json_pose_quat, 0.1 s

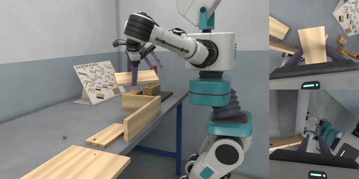R 379 -133 249, -63 13 -77, -78 -10 62, 42. L 422 141 231, 24 -34 -91, 59 -69 42, 100. Base. Camera -112 1170 420, 44 -87 -21, -90 -44 -3
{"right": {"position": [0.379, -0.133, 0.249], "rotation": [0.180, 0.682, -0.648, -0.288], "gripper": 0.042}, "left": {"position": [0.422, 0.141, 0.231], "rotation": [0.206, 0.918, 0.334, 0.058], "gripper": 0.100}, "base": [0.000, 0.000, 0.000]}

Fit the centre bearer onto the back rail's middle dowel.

{"right": {"position": [0.381, -0.111, 0.249], "rotation": [0.197, 0.623, -0.687, -0.318]}, "left": {"position": [0.414, 0.097, 0.216], "rotation": [0.237, 0.931, 0.269, 0.066], "gripper": 0.090}}
